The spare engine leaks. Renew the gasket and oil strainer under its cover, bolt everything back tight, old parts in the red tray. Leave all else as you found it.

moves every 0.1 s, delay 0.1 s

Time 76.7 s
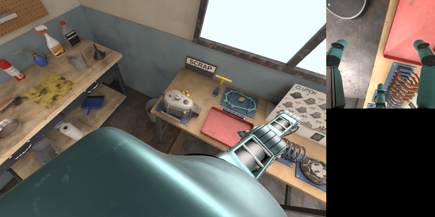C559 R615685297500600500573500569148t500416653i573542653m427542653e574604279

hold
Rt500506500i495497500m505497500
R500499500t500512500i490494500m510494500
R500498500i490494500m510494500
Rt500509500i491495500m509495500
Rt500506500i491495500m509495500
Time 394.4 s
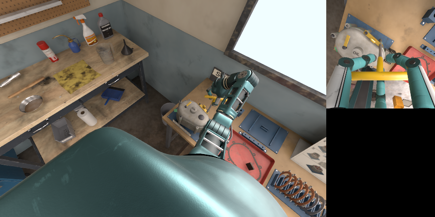C559 R574663359502600505570502429025t500477652i518510652m482510652e547621293

R500511498t500503500i499500500m501500500
Rt500507497i490494495m510494495
R500500500t500502500i499499500m501499500
Rt500506497i492496496m508496496
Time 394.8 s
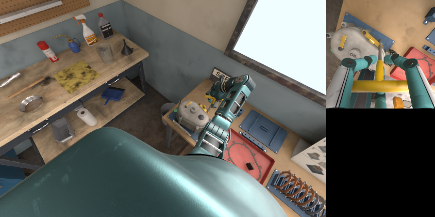C559 R574667358503600505570502428014t500483651i513507651m487507651e546623292

Rt500514493i484491490m516491490
R500500501t500522487i474485480m526485480
R502499504498500501500i476486482m525486482
R503499506495500502500t500521488m524486482
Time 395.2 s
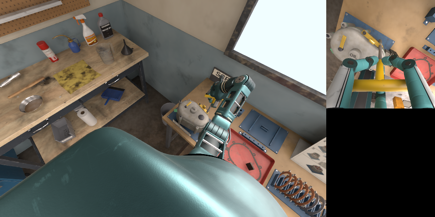C559 R574667359502600504570502428008t500486650i510506649m490506649e546623292

R502498504496500502500i476486482m525486481
Rt500522487i476486481
R500499500t500523486i475485480m526485480
Rm526484479
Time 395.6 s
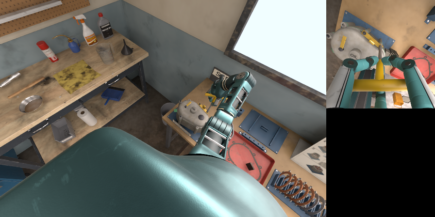C559 R575667360500600500570500428007t500486650i509505649m490506649e548619295

Rt500524485i474485479m527484478
Ri473484478
Rt500525484i473484477m528483477
R500495500t500526483i472483476m529483475
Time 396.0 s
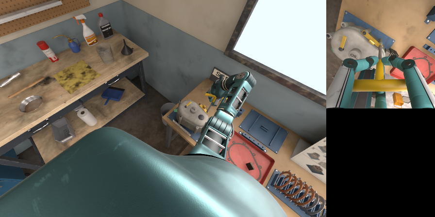C559 R575667360500600500570500428007t500486650i509505649m490506649e548619295

R500487499m530482475
R500478499t500527482i471483475m530482474
R500471500i471482474m531482473
R500471500t500529480i469482472m532481471
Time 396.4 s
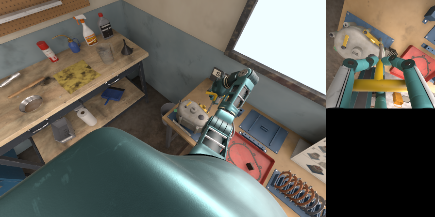C559 R575661360500600500570500428007t500486650i509505649m490506649e548618295

R500476500m532481471
R500485500
hold
hold
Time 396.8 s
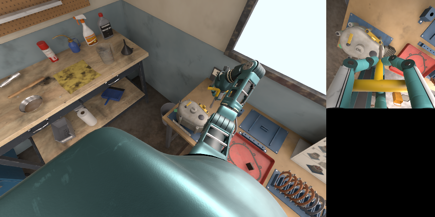C559 R575653360500600500570500428007t500486650i509505649m490506649e549615297

hold
B496500500
B484500500
Ri470482473m531480471 B468500500
Ri470482473m531480471 B454500500
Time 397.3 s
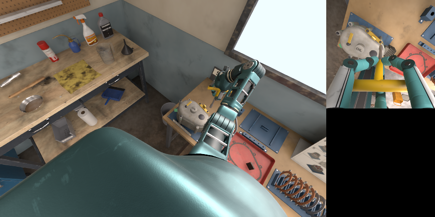C559 R574653360500600500570500428007t500486650i509505649m490506649e548615296

Ri470482473m531480471 B446500500
Ri470482473m531480471 B443500500
Ri470482473m531480471 B448500500
Ri470482473m531480471 B458500500
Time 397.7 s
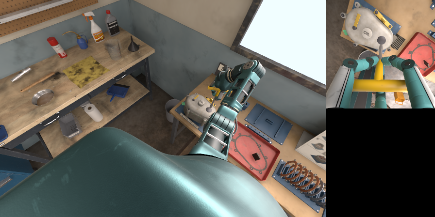C559 R575652360500600500570500428007t500486650i509505649m490506649e550615298

Ri470481473m531480471 B474500500
Ri470481473m531480471
Ri470481473m531480471
Ri470481473m531480471
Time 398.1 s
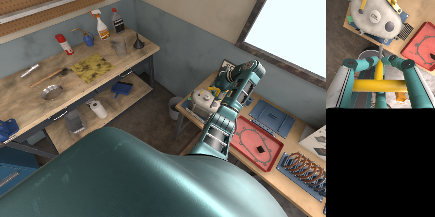C559 R575652360501600501570500428007t500486650i509505649m490506649e551615298

Ri470481473m531480471
Ri470481473m531480471
Ri470481473m531480471
Ri470481473m531480471
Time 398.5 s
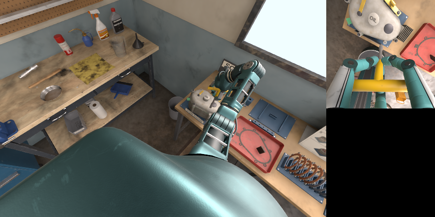C559 R575653360500600500570500428007t500486650i509505649m490506649e549615296

Ri471481473m531480471
Ri471481473m531480471
Ri471481473m531480471
Ri471481473m531479471
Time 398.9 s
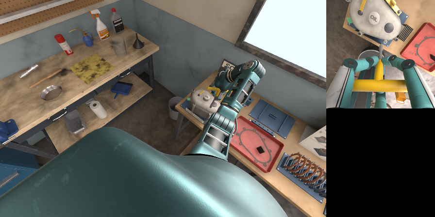C559 R575653360500600500570500428007t500486650i509505649m490506649e549615297

R494498503500499500500i471481474m531479472
R487498508500498500500i471481474m531479472
R479499516500497500500i471481474m531479472
R472501522500496500500i471481473m531479471
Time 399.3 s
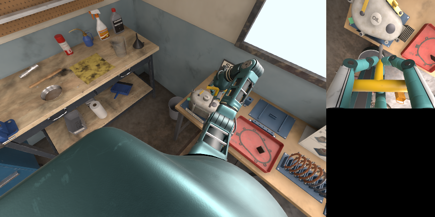C559 R573653362500600500571500429007t500486650i509505649m490506649e549615298

R468501525500496500500i471481473m530479471
R468500524500496500500i471481474m530479471
R473500520501496500500i471481474m530479471
R481502514501497500500i471481474m530479471
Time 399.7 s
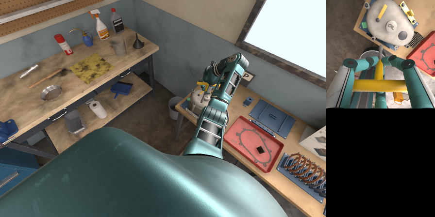C559 R561653371500600500575500433007t500486650i509505649m490506649e543612304

R490502507i471481474m530479471
R497500503i471481474m530479471
Ri471481474m530479471
Ri471481474m530479471
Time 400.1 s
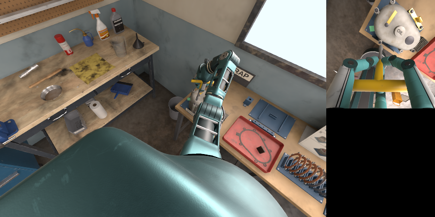C559 R555654375500600500576500435007t500486650i509505649m490506649e540611306

Ri471481474m530479471
Ri471481474m530479471
R500501499i471481474m530479471
R500507499500502501500i471481474m530479471
R500513499500505501500i471481474m530478471
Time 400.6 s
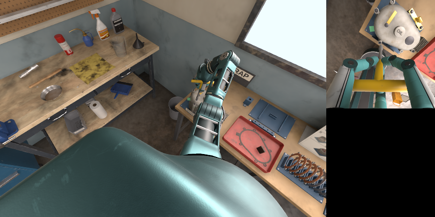C559 R556655375500600500576500435007t500486650i509505649m490506649e540611306

R499517498501507501500t500529479i471481474m530478471
R499518498501507501500i471481474m530478471
R499516498501506501500i471481474m530478471
R500511499501504501500i471481474m530478471
